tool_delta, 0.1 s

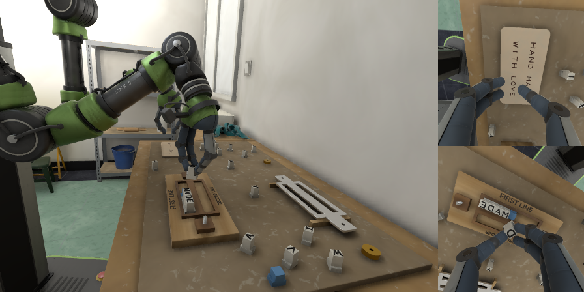R -41 174 459, -5 100 3, -72 -6 69, 8, tips 0 -13 145, 12 13 147, -12 10 146. L -184 180 846, -1 100 0, 97 1 23, 22, tips 0 20 146, 12 -19 147, -12 -19 146. Base. Camera 1080, 2 27 96, 100 -7 0

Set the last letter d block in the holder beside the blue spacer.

R502524505500504446492t500503499i500496499m500500500 L500500500500500500499t500500501i500500500m500500500 B500500500
